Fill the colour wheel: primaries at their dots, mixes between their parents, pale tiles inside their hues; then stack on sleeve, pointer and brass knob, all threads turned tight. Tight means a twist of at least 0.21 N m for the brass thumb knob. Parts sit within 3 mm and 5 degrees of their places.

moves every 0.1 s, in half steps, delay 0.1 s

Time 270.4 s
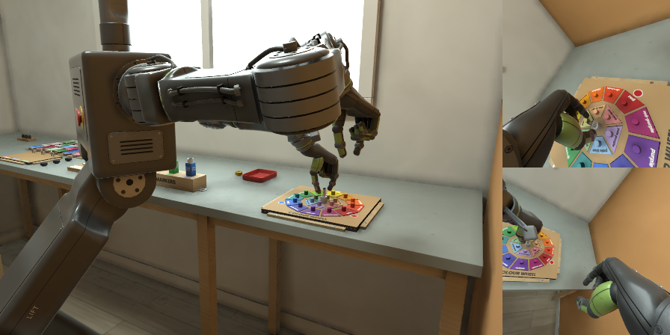C514 R552540446500600500586500550013t515527624i515567625m507544574r490540566l478539560e512505361 L553578512501600501407501463014t515473625i515433626m507456568r490460559l478459554e469529552

L445484549500478500500m500501504e473494544
L420496569501468502500r500500503l500500502e457506556
L404498581499460503500m500499502e445508563
L397500585498458501500r500500502e439508562
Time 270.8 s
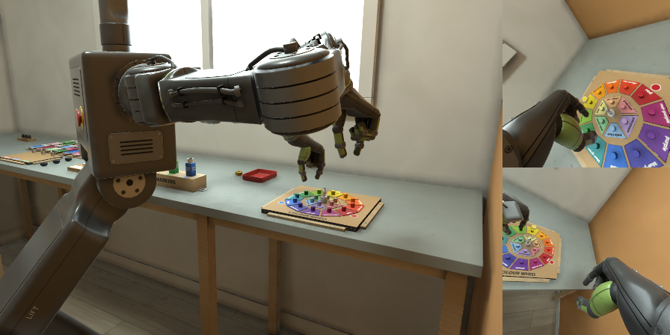C514 R552540446500600500586500550013t515527624i515567625m507544574r490540566l478539560e512505361 L542573522501600501414501449018t515477625i515430626m507458572r490459564l478460558e463527562

L396500588500458500500r500500501l501501501e434508561
L398498587501458502500m499499501e431506555
L396498588499456503500e426506551
L396498588499458503500e421502547
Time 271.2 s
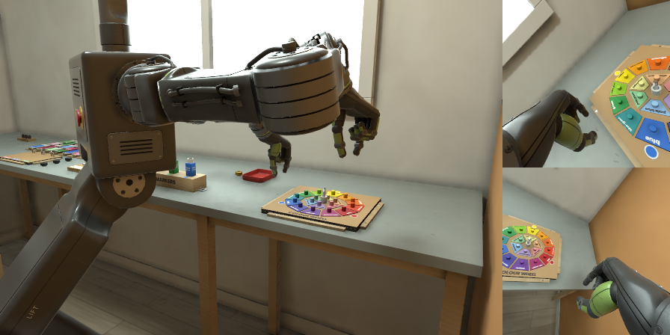C514 R552541447500600500586500550013t515527624i515567625m507544574r490540566l478539560e512505361 L520573540501600501434501425019t515477625i515429626m506457573r490459566l479461559e448529575

L396500588499458503500m500500501e416498546
L395500589501456502500
L396500588501456502500
L398500587499458503500
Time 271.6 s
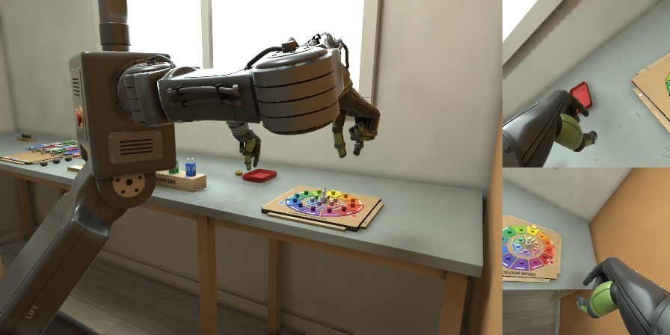C514 R552541447500600500586500550013t515527624i515567625m507544574r490540566l478539560e512505361 L498573559500600501461501408019t515477625i515429626m506457574r490459566l479461559e430529585

L396498588499458503500
L398498587500458500500e399474518
L398500587500458500500
L398498587499456503500
